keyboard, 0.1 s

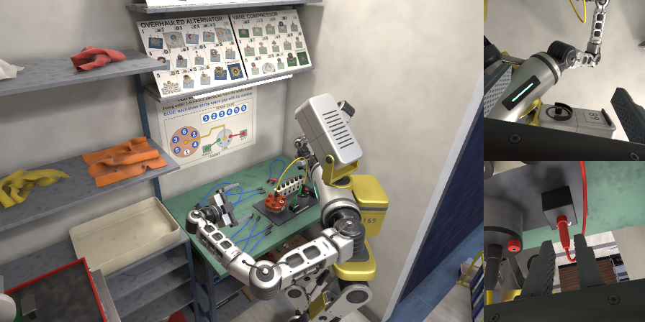R 379 935 1356, 33 85 -41, 80 -2 60, 22. L -5 699 875, 72 13 68, -39 -74 55, 110. Base. Camera 1043, 0 52 86, 100 1 0

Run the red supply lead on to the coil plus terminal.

R> a7 r16 w8 j1
